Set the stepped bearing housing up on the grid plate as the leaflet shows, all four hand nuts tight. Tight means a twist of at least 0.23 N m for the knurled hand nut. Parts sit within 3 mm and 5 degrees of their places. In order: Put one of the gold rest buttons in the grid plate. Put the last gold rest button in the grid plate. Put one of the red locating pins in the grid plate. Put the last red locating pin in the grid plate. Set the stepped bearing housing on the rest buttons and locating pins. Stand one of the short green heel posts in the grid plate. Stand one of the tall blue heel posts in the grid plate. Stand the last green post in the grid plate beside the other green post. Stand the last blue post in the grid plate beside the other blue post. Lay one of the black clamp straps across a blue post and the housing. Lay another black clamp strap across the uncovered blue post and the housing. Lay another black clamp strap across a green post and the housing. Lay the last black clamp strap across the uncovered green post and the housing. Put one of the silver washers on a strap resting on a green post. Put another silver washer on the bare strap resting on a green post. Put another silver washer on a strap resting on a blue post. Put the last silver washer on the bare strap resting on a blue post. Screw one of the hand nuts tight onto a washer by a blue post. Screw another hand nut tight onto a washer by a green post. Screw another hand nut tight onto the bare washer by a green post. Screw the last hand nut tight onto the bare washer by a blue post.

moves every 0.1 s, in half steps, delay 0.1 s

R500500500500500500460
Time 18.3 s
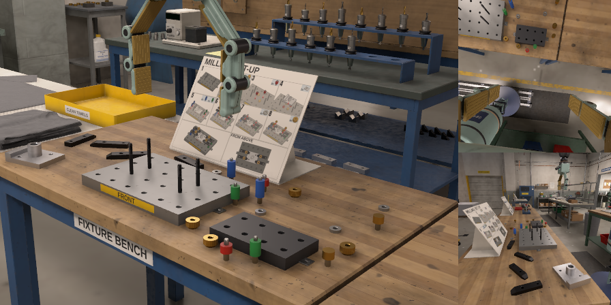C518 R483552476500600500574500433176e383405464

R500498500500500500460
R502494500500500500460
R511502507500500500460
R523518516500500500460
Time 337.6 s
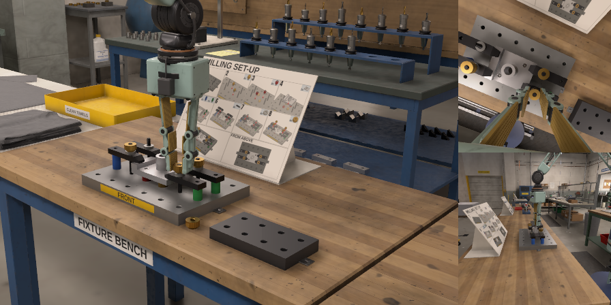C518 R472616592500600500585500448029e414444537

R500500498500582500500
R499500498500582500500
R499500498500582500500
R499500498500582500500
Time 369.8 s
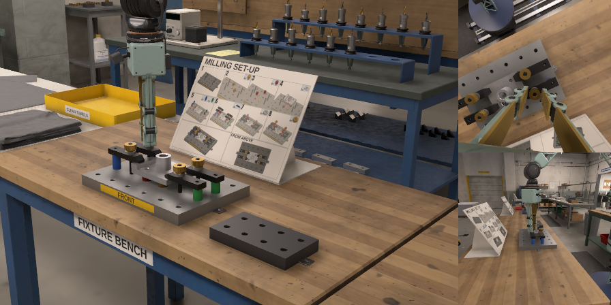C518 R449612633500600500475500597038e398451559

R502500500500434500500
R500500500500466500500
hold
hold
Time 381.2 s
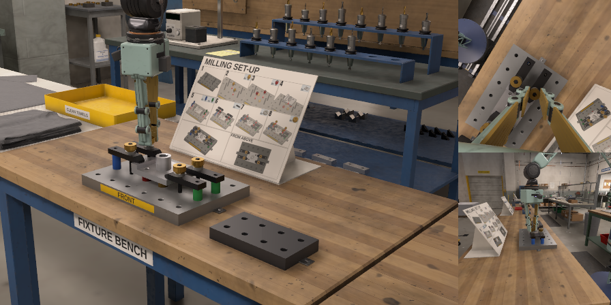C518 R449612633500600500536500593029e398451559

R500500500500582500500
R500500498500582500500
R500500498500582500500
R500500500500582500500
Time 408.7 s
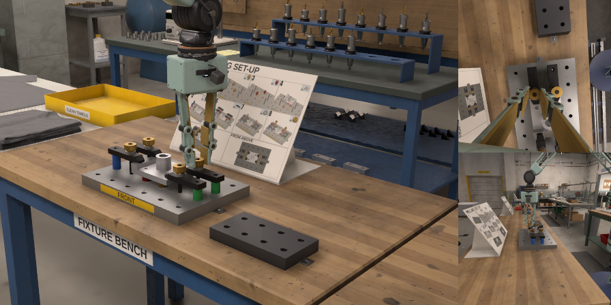C518 R482616603500600500412500452030e419452542

R500500500500586500500
R500500500500588500500
R500500502500586500500
R500498502500584502500
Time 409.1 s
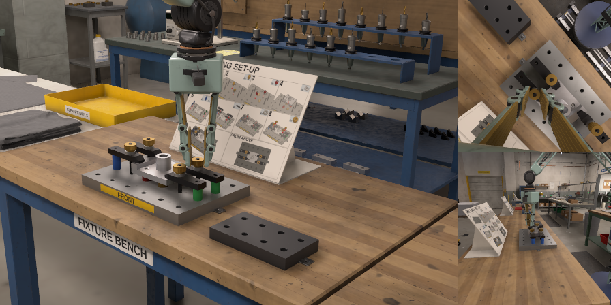C518 R482616602500600500401500512030e419452542

R500500500500562500500
R500500500500528498500
hold
hold
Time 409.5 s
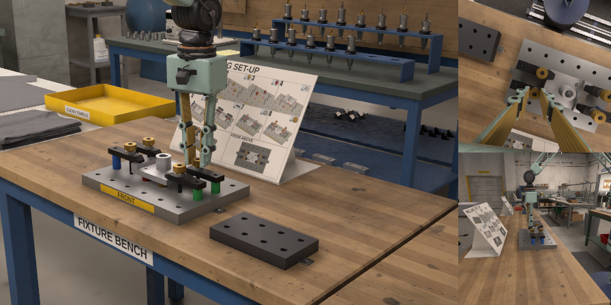C518 R482616603500600500415500553030e419452543

R500500498500498502510
R500500498500498502509
hold
hold
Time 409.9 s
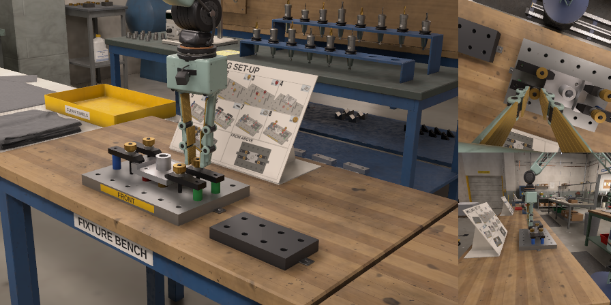C518 R482616603500600500415500553030e419452542

R500500500500500500500
hold
hold
R500486500
R500470500
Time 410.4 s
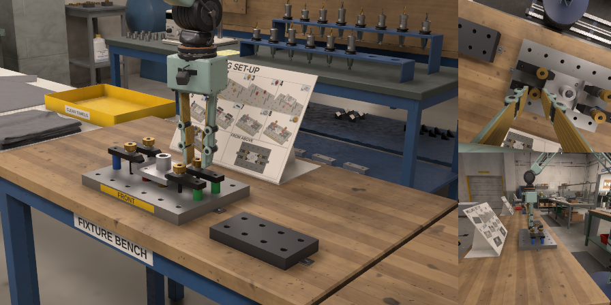C518 R482616602500600500415500552039e419452542

R498444500
R493424494
R481410483
R467410467
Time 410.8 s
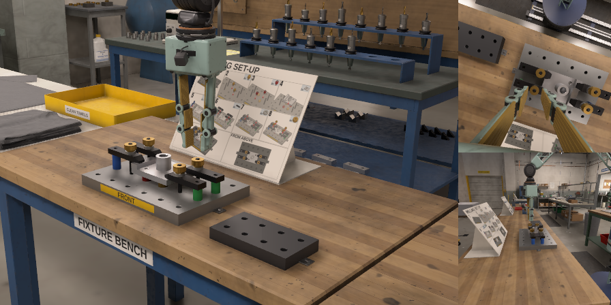C518 R481605602500600501415500552039e415446539

R455424457
R448440449
R452458452
R458472459
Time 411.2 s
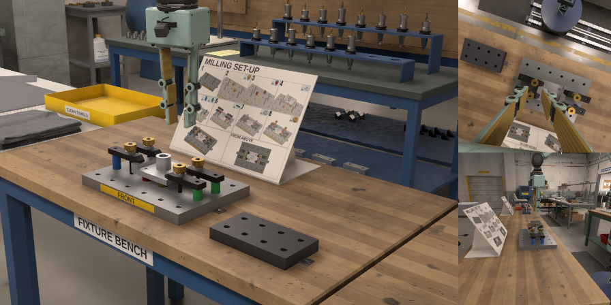C518 R471587592501600501415500552039e404432528

R471484473
R481492483
R492498492
hold
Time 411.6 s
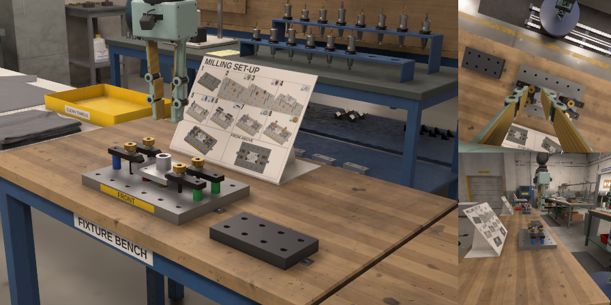C518 R466584587501600501415500552039e398426523

hold
hold
hold
hold
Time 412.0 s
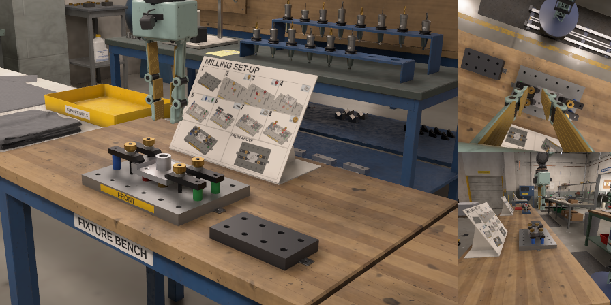C518 R466584587500600500415500552039e398427523

hold
hold
hold
hold
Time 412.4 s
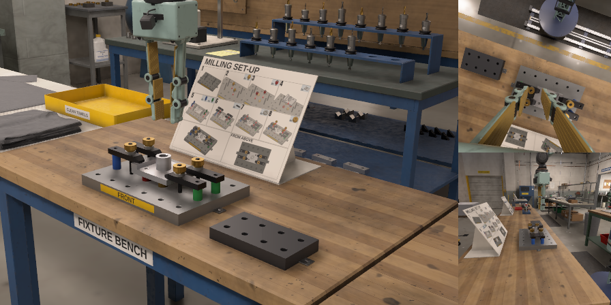C518 R466584587500600500415500552039e399427523

hold
hold
hold
hold
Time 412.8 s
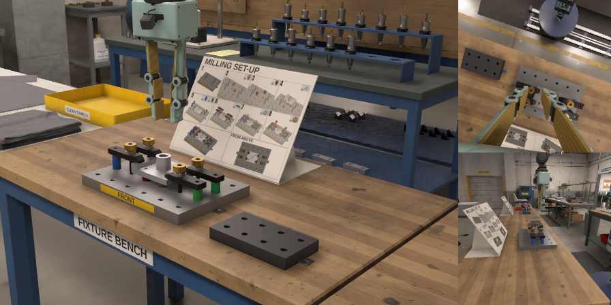C518 R466584587500600500415500552039e399427523

done
